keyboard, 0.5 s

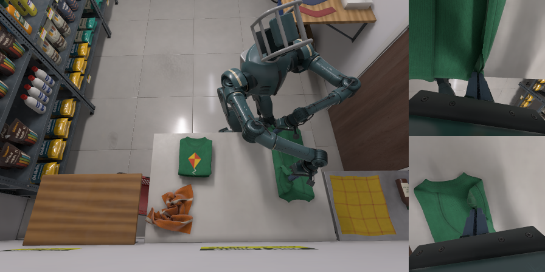R 419 1098 241, -27 94 -20, -96 -28 -1, 4. L 386 1142 518, -31 95 0, -95 -31 -1, 3. Base. Camera 1182, -2 92 40, 100 2 0

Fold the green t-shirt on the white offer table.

R> d37 f33 w2 j6 z2 L> d14 f9 w1 j6 x3
